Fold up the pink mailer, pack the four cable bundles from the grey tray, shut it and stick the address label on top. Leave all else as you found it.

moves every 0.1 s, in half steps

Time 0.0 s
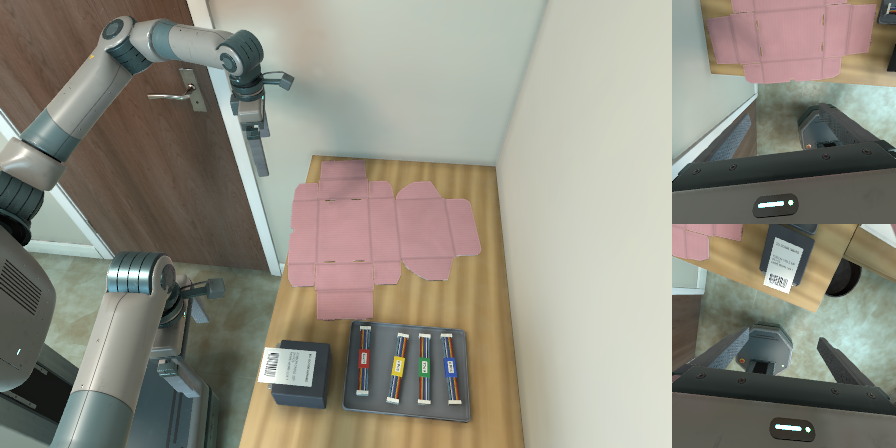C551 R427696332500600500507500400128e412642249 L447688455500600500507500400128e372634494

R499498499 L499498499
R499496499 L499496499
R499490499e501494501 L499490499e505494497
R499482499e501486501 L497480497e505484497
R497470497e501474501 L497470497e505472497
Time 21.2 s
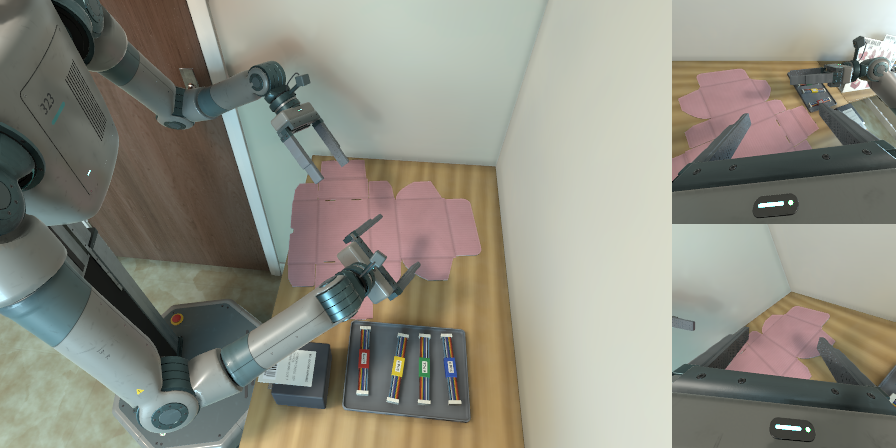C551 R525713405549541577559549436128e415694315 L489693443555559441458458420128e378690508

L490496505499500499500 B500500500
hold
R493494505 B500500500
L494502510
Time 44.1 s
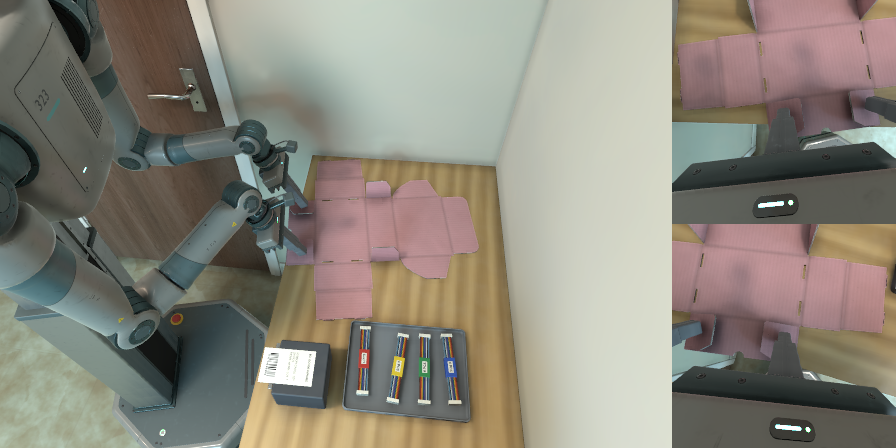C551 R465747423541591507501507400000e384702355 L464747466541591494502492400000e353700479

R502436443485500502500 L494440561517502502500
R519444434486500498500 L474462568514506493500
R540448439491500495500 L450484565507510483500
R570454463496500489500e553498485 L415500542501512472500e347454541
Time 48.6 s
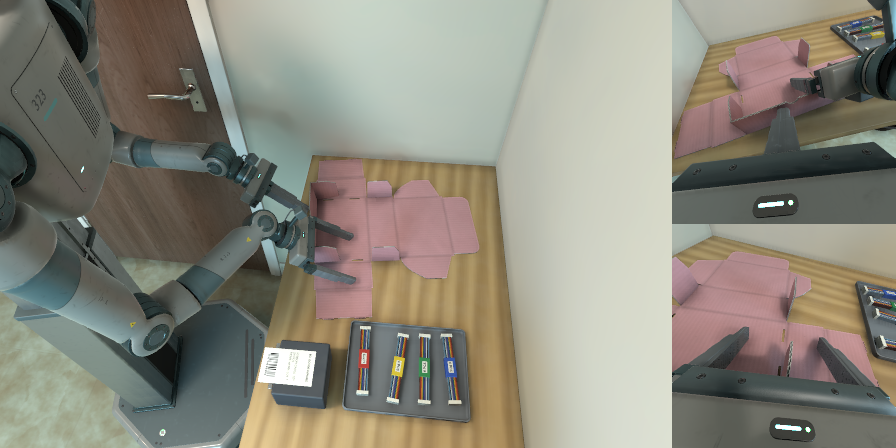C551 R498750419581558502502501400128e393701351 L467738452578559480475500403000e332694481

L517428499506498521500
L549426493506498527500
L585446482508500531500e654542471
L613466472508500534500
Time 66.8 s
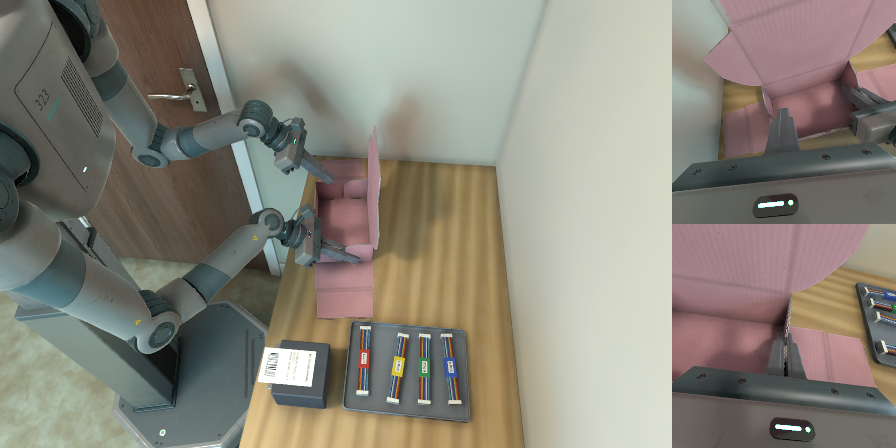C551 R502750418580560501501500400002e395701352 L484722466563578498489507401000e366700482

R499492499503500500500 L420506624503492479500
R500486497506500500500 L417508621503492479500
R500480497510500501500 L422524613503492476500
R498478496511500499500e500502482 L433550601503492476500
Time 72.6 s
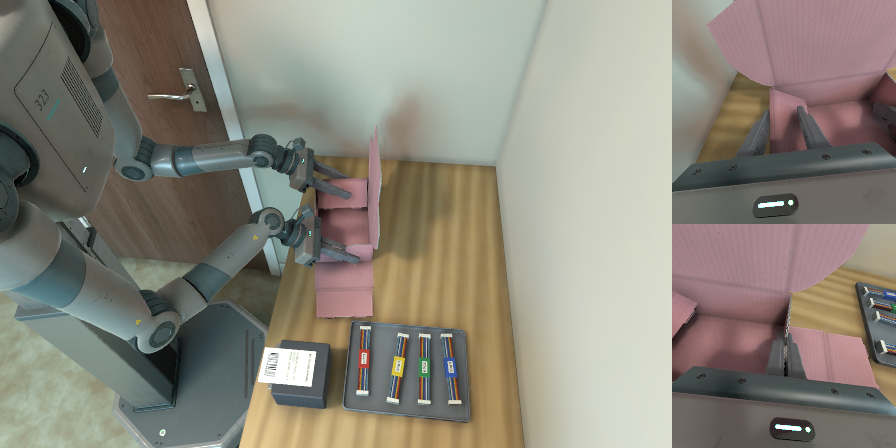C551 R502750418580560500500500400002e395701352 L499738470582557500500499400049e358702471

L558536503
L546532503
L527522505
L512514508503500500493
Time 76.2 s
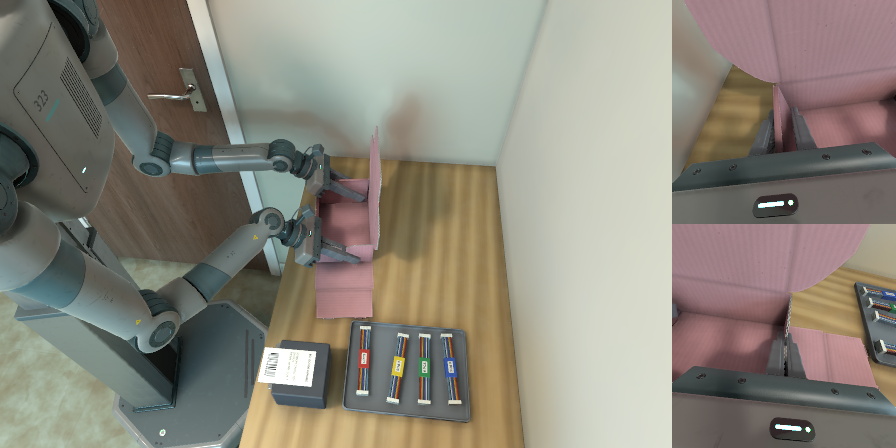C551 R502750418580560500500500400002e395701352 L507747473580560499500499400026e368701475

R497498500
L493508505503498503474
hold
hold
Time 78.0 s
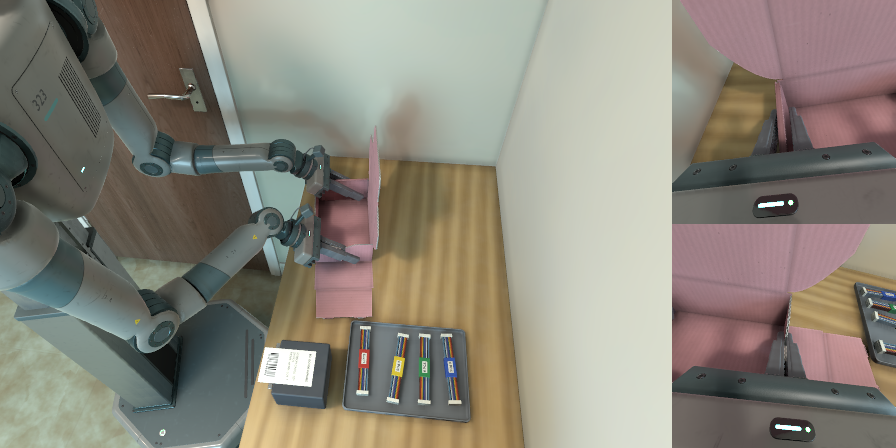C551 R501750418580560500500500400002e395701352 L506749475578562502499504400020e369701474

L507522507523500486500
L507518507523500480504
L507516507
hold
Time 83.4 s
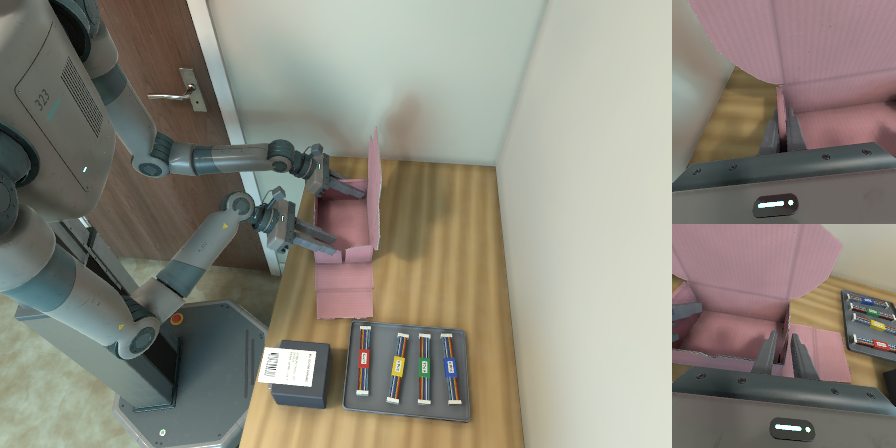C551 R485733418580560499501497400026e383702349 L507747474581559500501500400009e368701474

R391462436493502496500 L497480500490500499500
R400502414493500496500 L499478499490500499500
R425546407493500496500e435496405 L500476500489500501500
R458588415491500498500e465496413 L501474501486498501500
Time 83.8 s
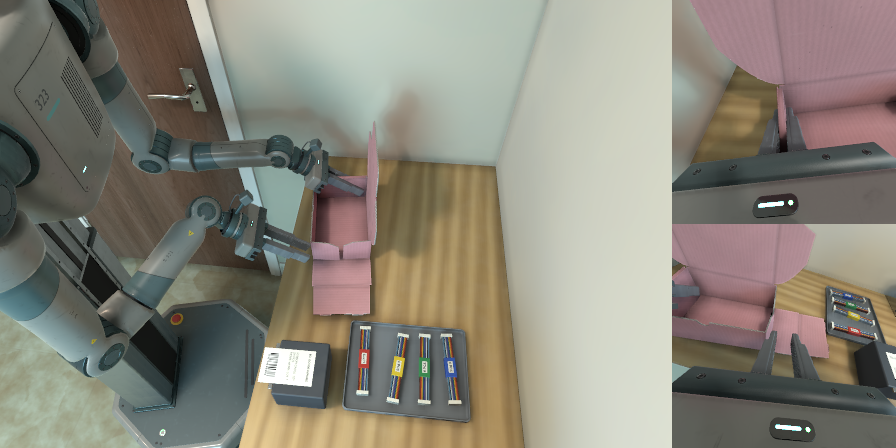C551 R469730408581559497501493400026e370702339 L507744474581559497500495400009e367701477

R492600437493500496474e495496439 L500478500489500501500
R509594457e508498464 L500486500
R508568475 L499490501494500500500
R505538486
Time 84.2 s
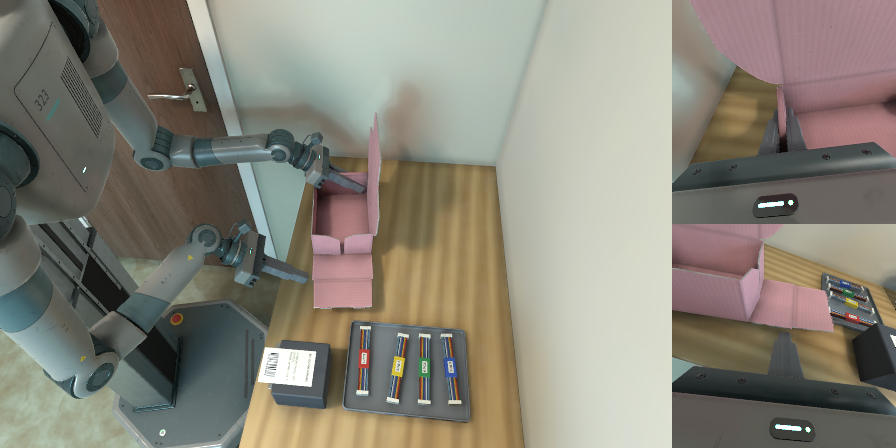C551 R469745400582557495500490400000e369702331 L507742474581559495500490400009e368701479

hold
hold
hold
hold
hold
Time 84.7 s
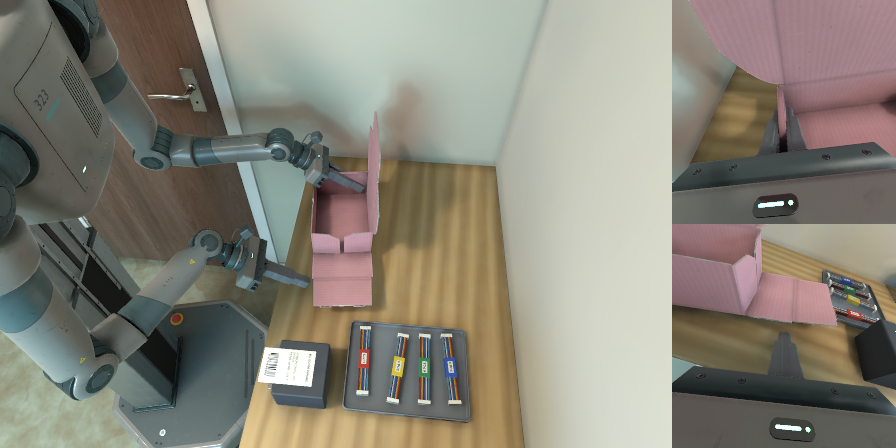C551 R469747399582557495501490400000e369702330 L507741475581559494500490401009e367700480

hold
R511500499500500503500 L499496499497500497500
R525500498 L499496499497500495500
R537496498
R538492499499500499500
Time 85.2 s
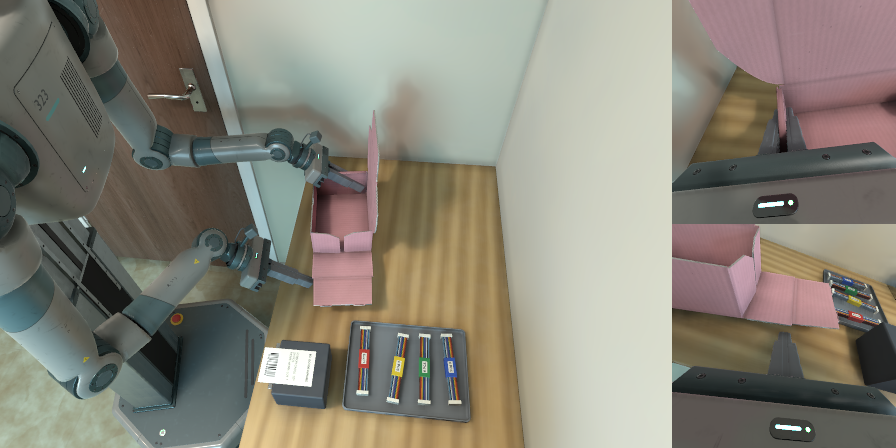C551 R472747399581558495501490401000e372702331 L507741475582557494500489401009e367700480

R527484500
R514476502
R504470504
R500468506501500499500 L499500499
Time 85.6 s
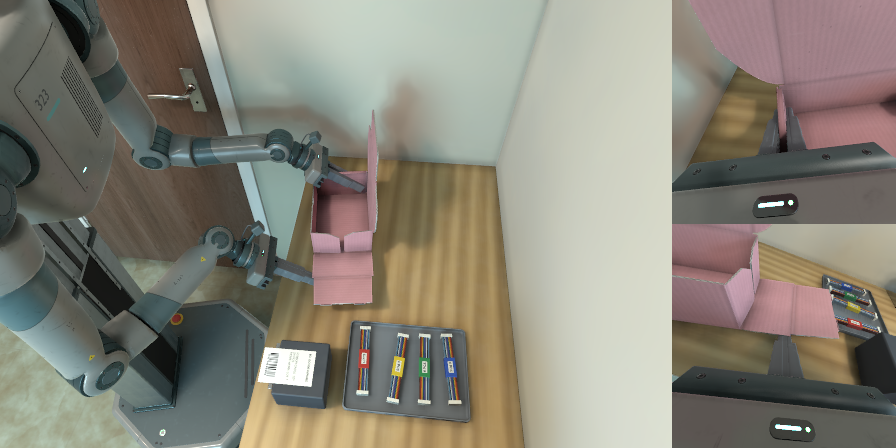C551 R476744399582557494501489401000e374702332 L507741475582557494500488401009e367700480

R499472513504500498500 L498504496503500500500
R500478516507500498500e506502505 L498508493506500500500
R500488516508500499500 L498514485510500501500
R501494508511500499500 L497518470511500499500
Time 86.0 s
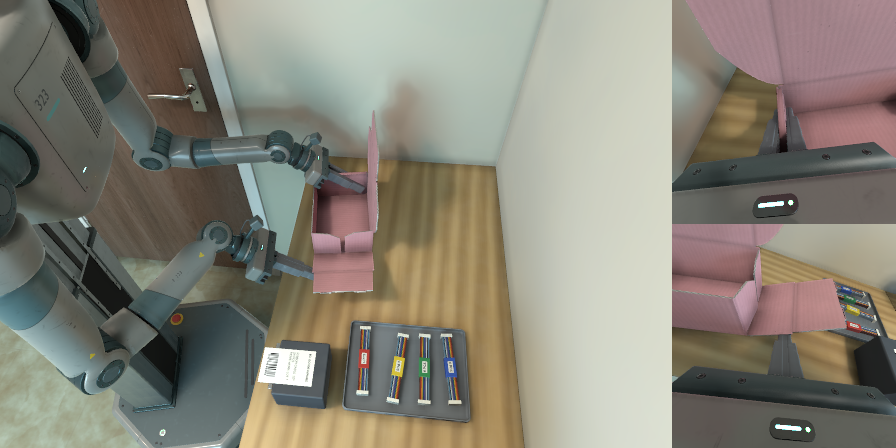C551 R476741401582557495500492400000e374702333 L507742474582557495501489401009e367701479

R500502494511500499500 L497520446514500499500
R499506477511500499500 L495520424513500498500
R499510465508498499500 L497516409511502499500
R500510460508498499500 L497512407508502499500
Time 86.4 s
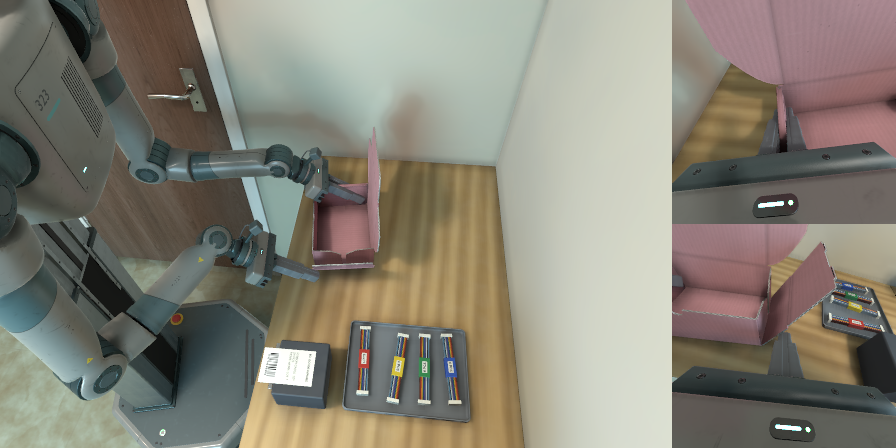C551 R476742399582557498500497400000e373702330 L507746466582557499502496400009e367702467

R501508466 L499506419
R500498476 L499504435
R503468487 L499500459
R507432495e512498492
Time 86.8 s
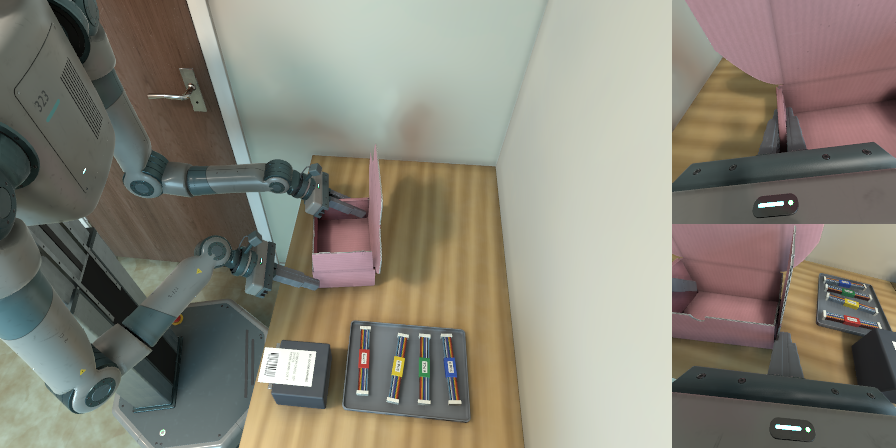C551 R476742394582558500501499400000e372702325 L507747455582558500501498400009e367703457

R511400499e520500499 L497498492
R513382501501500499510e526502507
R510386504501500499508e525504514
R509396511501500499516e524504521
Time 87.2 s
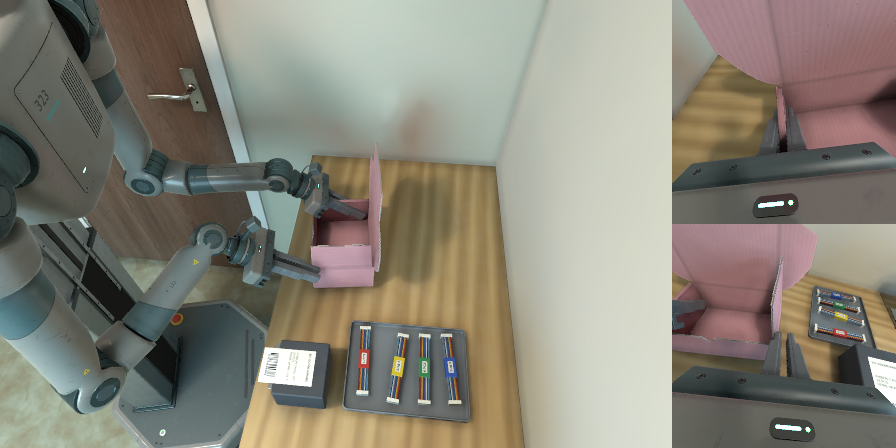C551 R478727394582558500500499400007e375702325 L507747454581559496500494400009e367703459

R507424519
R506456527501500499525
R510492528
R517514529501500499520
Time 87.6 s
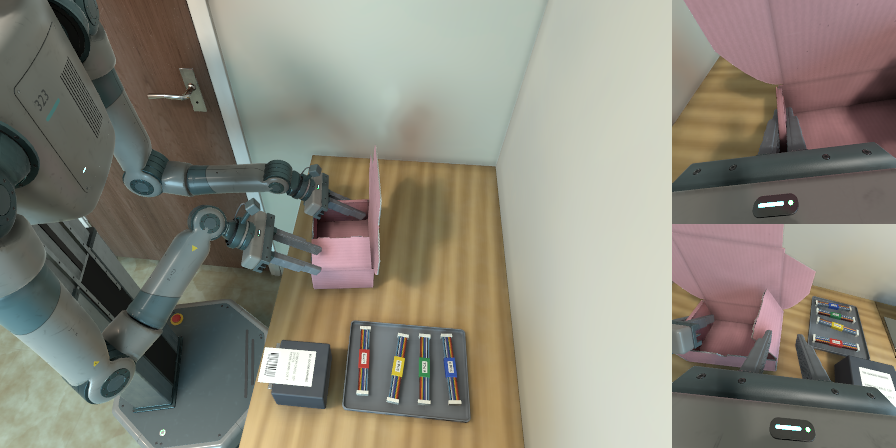C551 R479718397582558500500499400045e378702330 L507747454582558499500498400009e367703458

R527534527
R535550520501498499511
R542560516
R547566510500500500497
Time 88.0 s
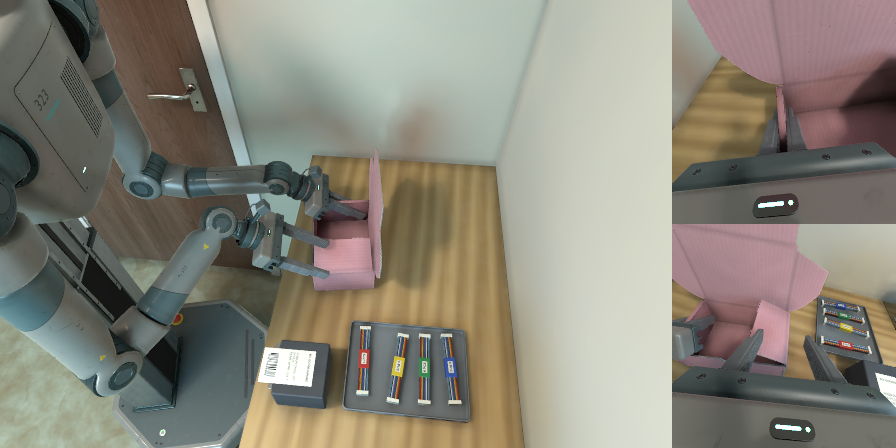C551 R484724400582557500501500400076e381702332 L507747454581558501501500400009e367703456

R553566507e540500506
R558564503500500500487
R564560500
R569556497501500501489
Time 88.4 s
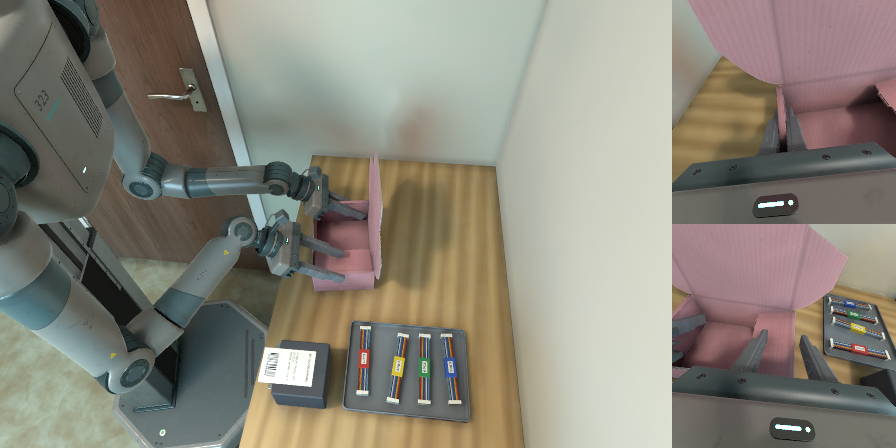C551 R493734402582557500501500400060e387702333 L507747454582558500501500400009e367703456

R571550496
R569544494499500501494
R559538493
R545530494
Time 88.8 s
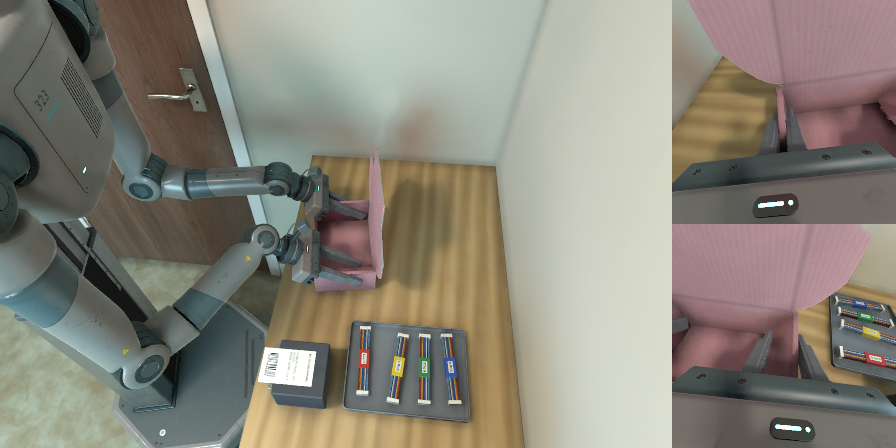C551 R504742401582557501501500400043e394702335 L507747454581558501502500400009e367703455

R526522491500500500500
R513514488500500500493
R505510486e508498488
R500508484500500500493e506498487
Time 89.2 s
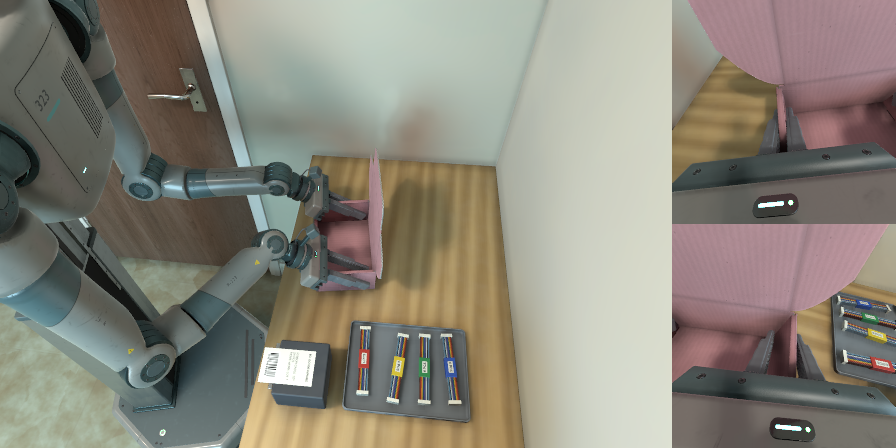C551 R507745400582558501501500400036e397701335 L507747454582558501502500400009e367703455

R499512489500500497500e501498490
R499518489498502496495e497500495
R499522489498502496500
R499526489
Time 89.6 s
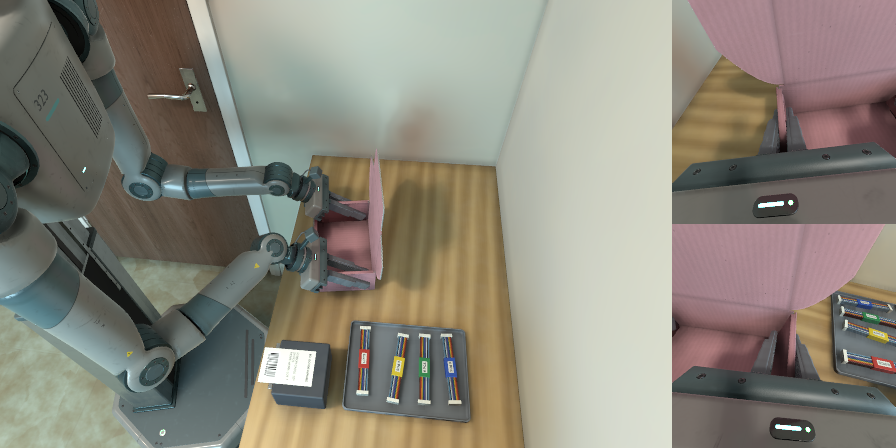C551 R507745400583556502502501400027e397701333 L507747454581558501502500400009e367703455

R499526489497504500500
R499526489496504504500
R496520489495504509500
R496514489495502512490
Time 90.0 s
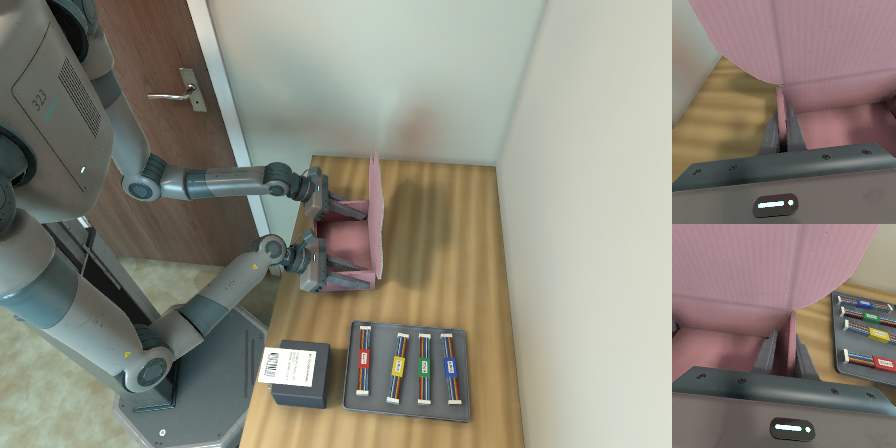C551 R507746400583555503502502400026e396701333 L507747454581558501502500400009e368703454

R496512489
hold
hold
hold
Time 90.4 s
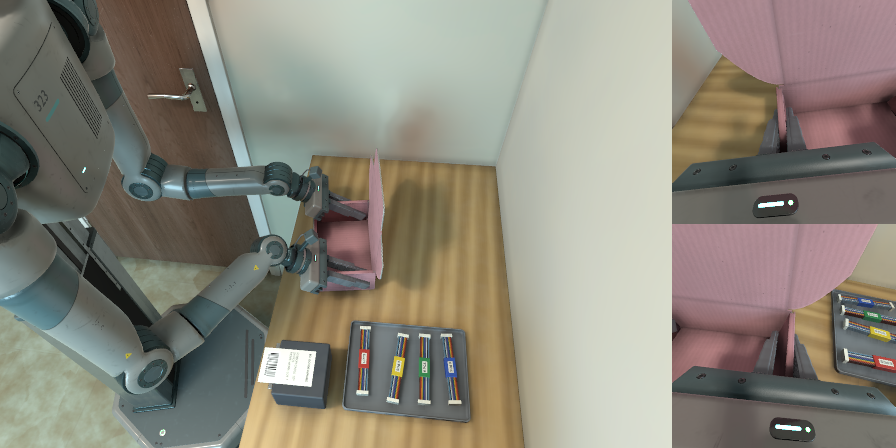C551 R507746399583556503502503400023e396701333 L507747454581558501502499400009e367703455

R495512490492502506490
R495510490492502506490
R497512492491502508490
R497512492491502508490
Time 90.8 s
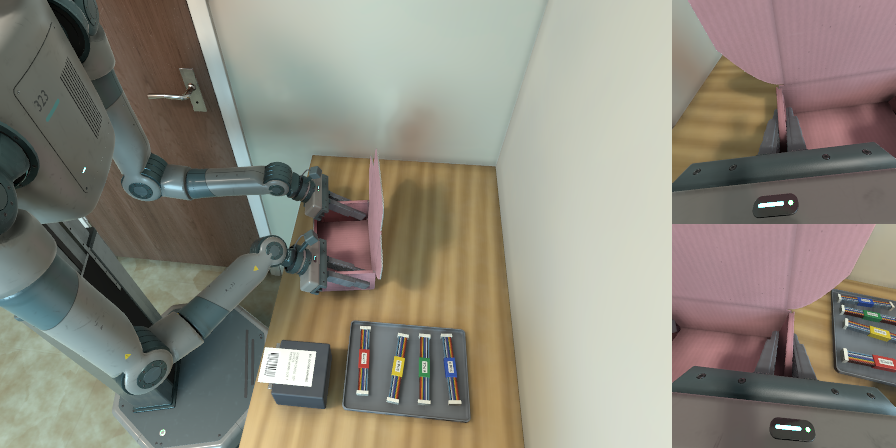C551 R507746399583556504502504400020e396701332 L507747454581558501502499400009e367703455

R497512492491502508490
hold
hold
hold
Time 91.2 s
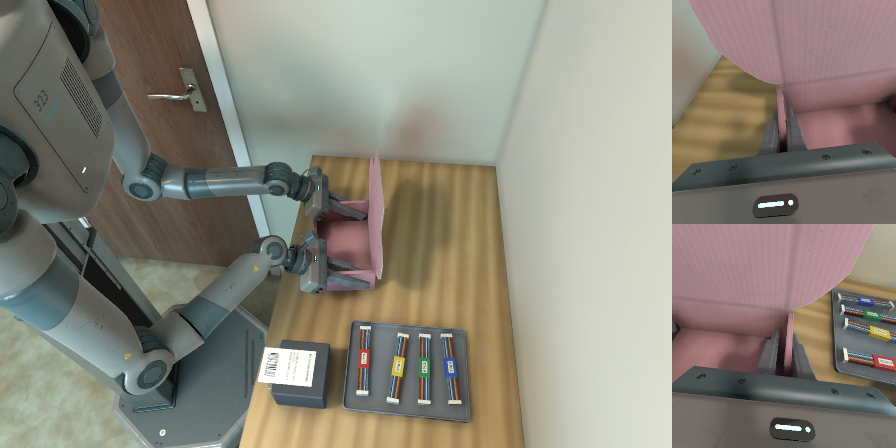C551 R507746399582557504502504400019e396701332 L507747454581558501502499400009e367703455

R495512493490502505510
R495512493490502505508
R497506497
R500502497495502503500
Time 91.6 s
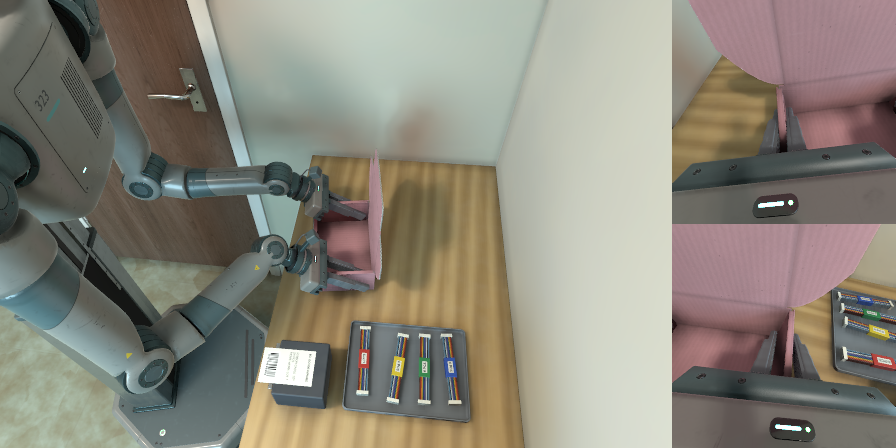C551 R507747399581558502501502400027e396701333 L507747454581558501501499400009e367703455

R498504496495502506500
R497508495497500513500
R496512496497498516500
R496512496498498514500
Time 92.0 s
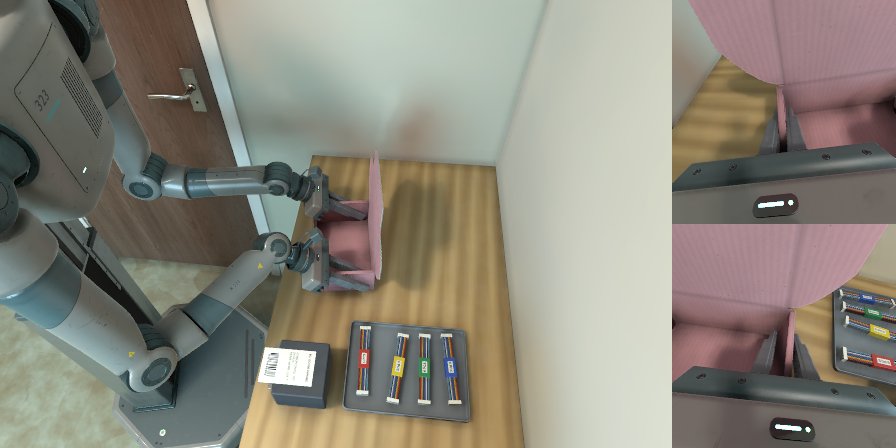C551 R507747399578562502502501400027e398701333 L507747454581558501501499400009e367703455

hold
R495510493
R495508493497502503473
hold
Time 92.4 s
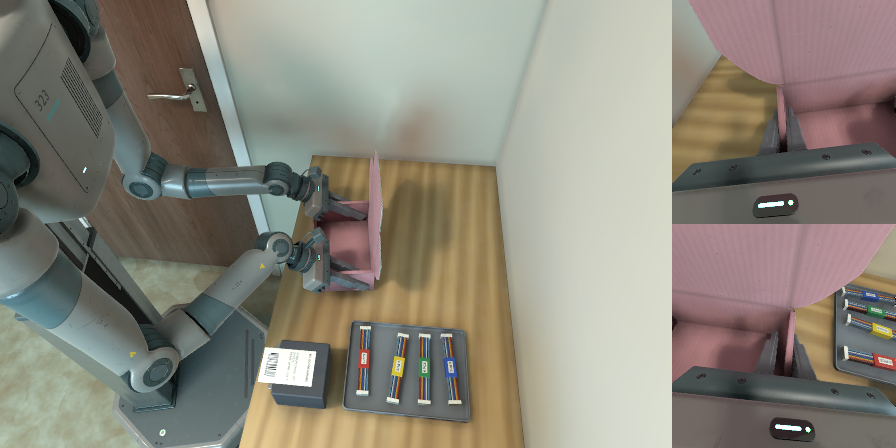C551 R506748399577564503502502400019e399701333 L507747454581558500501499400009e367703456

hold
hold
hold
hold
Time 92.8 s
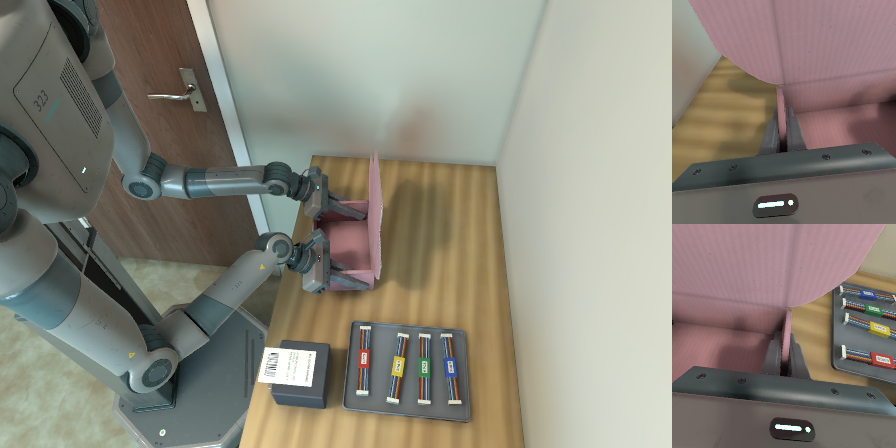C551 R506748398576564502501501400010e399701333 L507747454581558500501499400009e367703456

hold
hold
R500502500497498497505
R503498500497498492500
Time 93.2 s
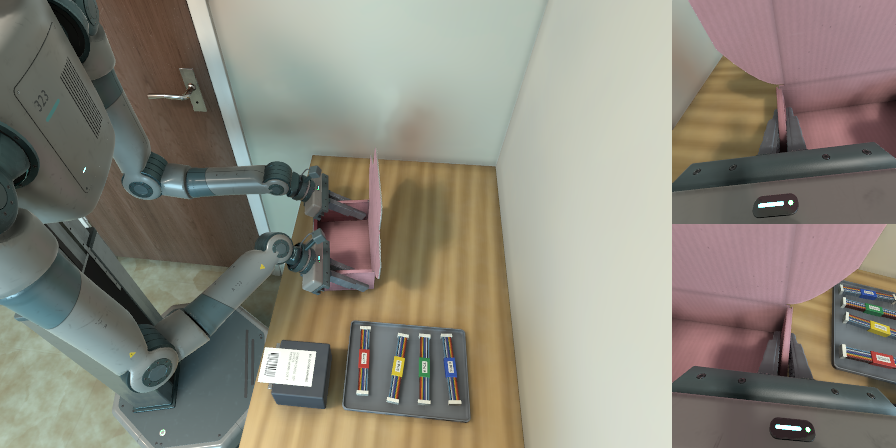C551 R506748398576564501501501400014e399701333 L507747454582557500501499400009e367703456

R506490500498498487500
R504488501499500486500
hold
hold
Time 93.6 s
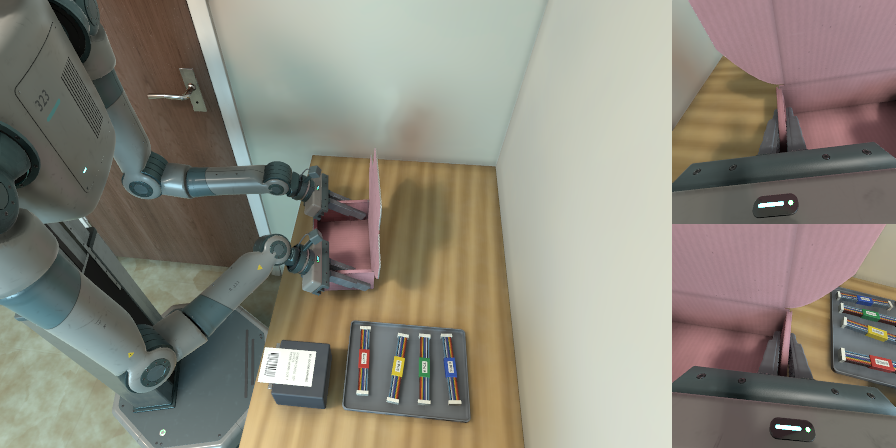C551 R507747398580560501502500400014e397701333 L507747454582557500500499400009e367703456

hold
hold
hold
R499498499500500497486
hold
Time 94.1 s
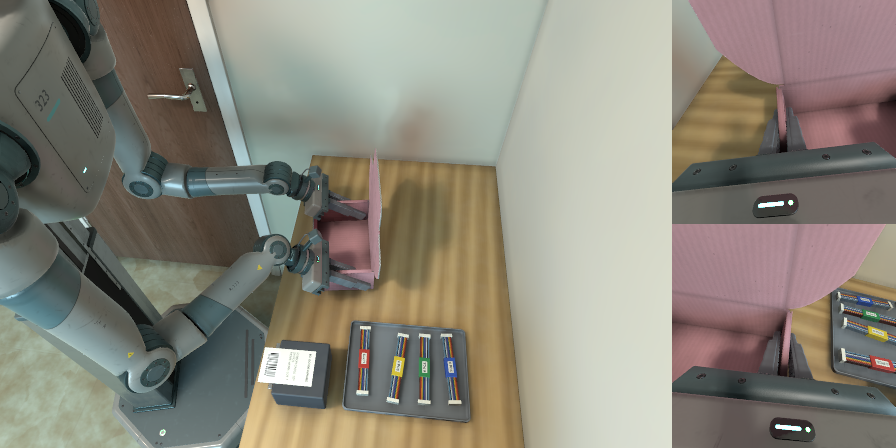C551 R507747398580559501502500400010e397701333 L507747454582557500500499400009e367703456

R499498499
L499498499497500500500
R499508499499498499500
R500522497491498498500
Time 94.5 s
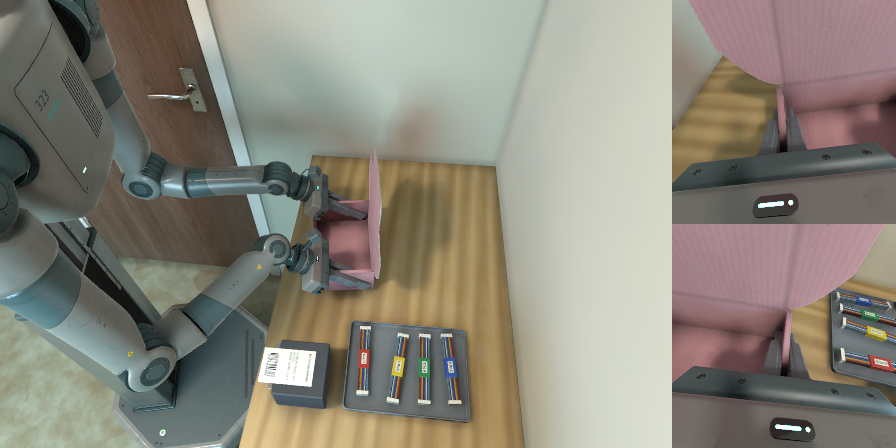C551 R507747398580560501501499400009e397701334 L507747454582558500501499400009e367703456

R500530494484498497510
R501530490480498493504 L501496499
R502528489475500489500
R503520487478500486506e502500510
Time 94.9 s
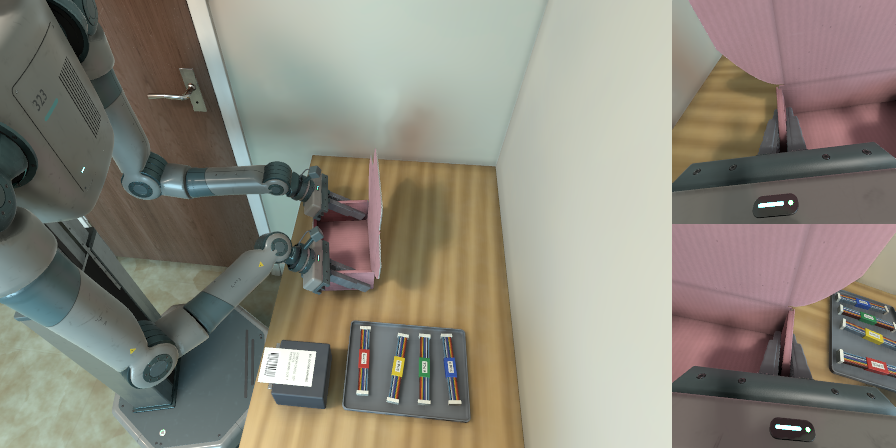C551 R507748398580561497503491400016e399701335 L507747454582558501501499400009e367703456

R505520488482502484507
hold
R505520488492504485504
hold
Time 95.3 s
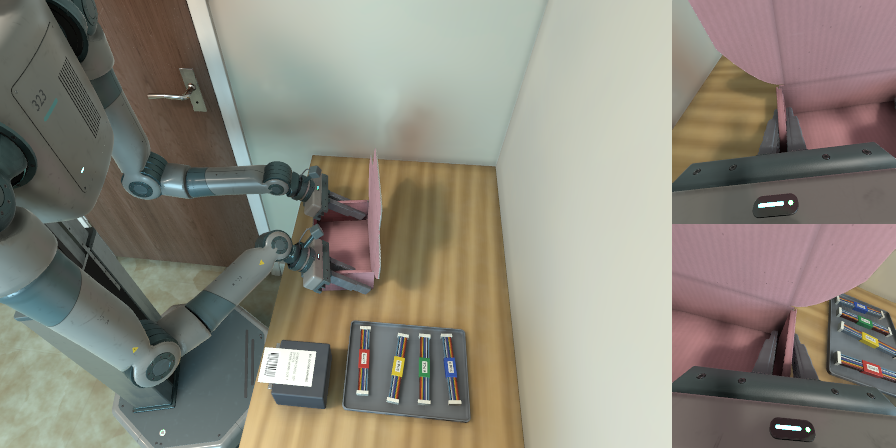C551 R507749397579561496505486401024e400700335 L507747454582557500501499400009e367703456

R505516491500506484500
R502508494506506487500
R504504496511506488500
hold
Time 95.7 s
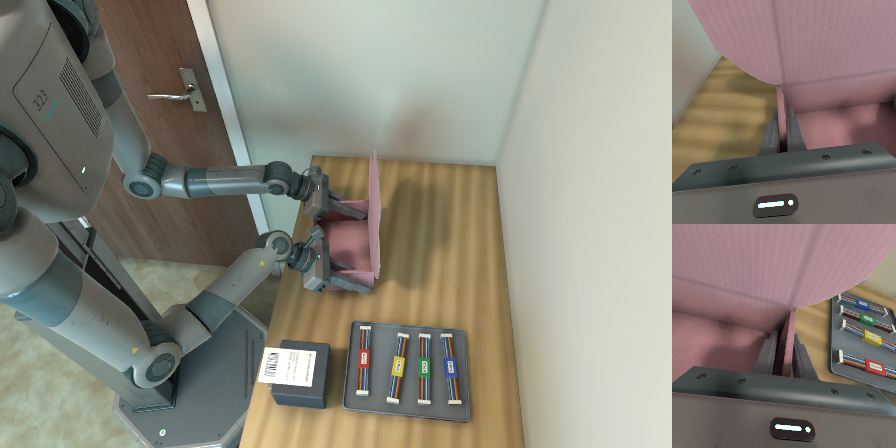C551 R507749398579562497504490401024e400701335 L507747454582558500501499400009e367703456

hold
hold
hold
hold
hold
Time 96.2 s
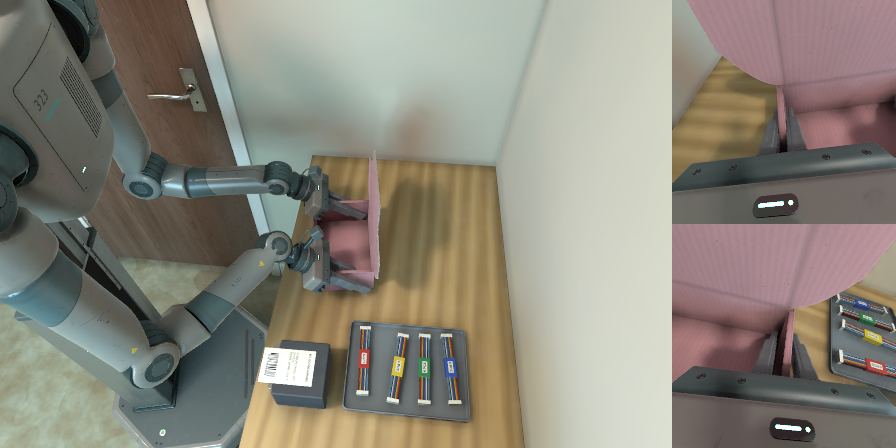C551 R507748398580560497503491400024e399701335 L507747454581558500501499400009e367703456

L500498497499500499517
hold
hold
hold
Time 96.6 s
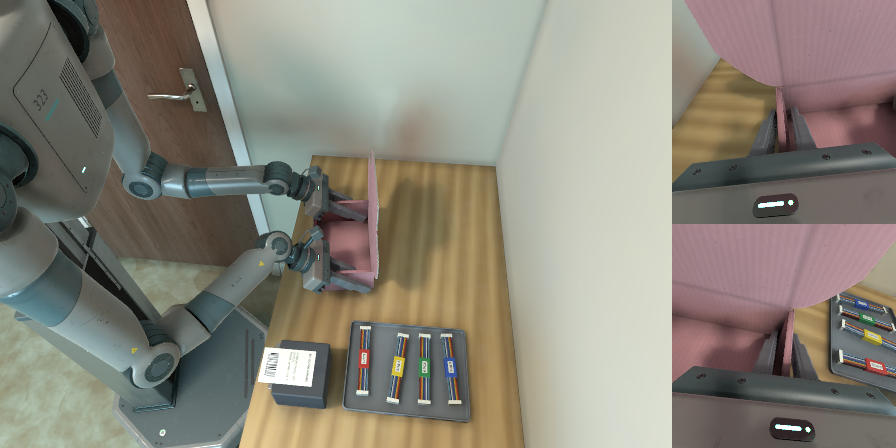C551 R507748398580560497503491400024e399701335 L507747454582558500501499400026e367703456

L494492500
L490476499
L482448500
L470416498503500500500
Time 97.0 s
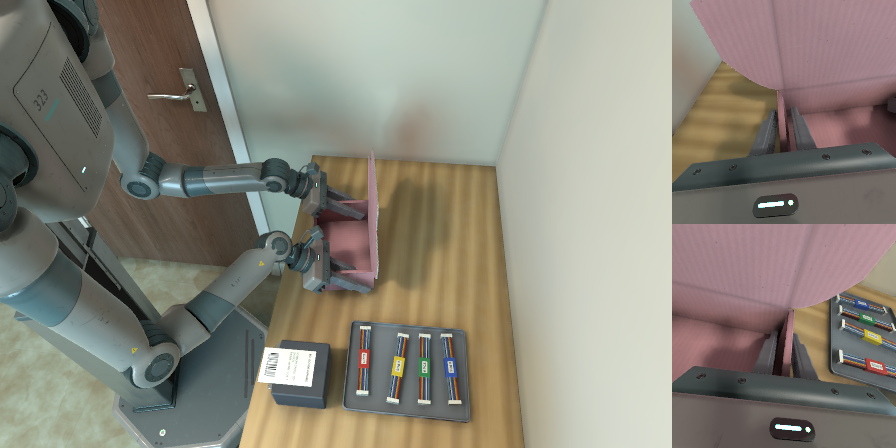C551 R507748398580560497503491400024e399701335 L505742454582558500501499400026e366703456

L466394499503502500540
L466386502503506503540
L479398508502516507537
R500508494 L495424517502528513500
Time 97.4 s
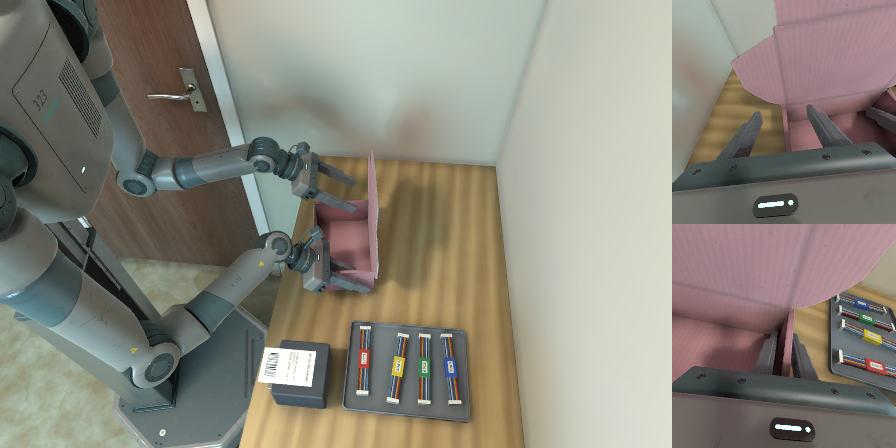C551 R507748397580560497503491400024e399701335 L501726454581559497497500400084e363703458

L509446524501538517500
L517460529503542518500
L520466529503546521500e586470645
L524470527503546521500
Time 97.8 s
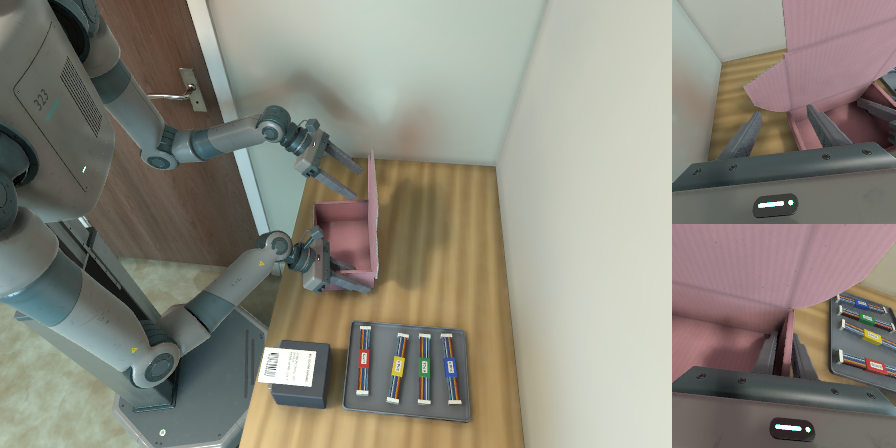C551 R507748398580560497503491400024e399701335 L503720458572567482475500403084e373700480

L534474516503540518500
L545480497502530513500
L543488485
L528492477
